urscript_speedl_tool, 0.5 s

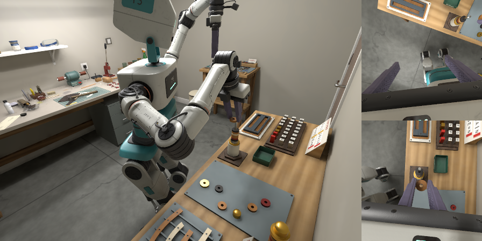R 201 367 662, 26 93 27, 71 1 -70, 31. L 165 164 980, 0 100 0, -22 0 -98, 128. Base. Camera 604, -3 49 87, 100 5 0

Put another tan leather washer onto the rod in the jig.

speedl(in_tool([0.078, -0.021, 0.043, 0.00, 0.00, -0.04]), a=5) # right
rq_move(214) # right
speedl(in_tool([0.000, 0.000, 0.000, 0.00, 0.00, 0.00]), a=5) # left
rq_move(0) # left
set_base([0.000, 0.000, 0.000])
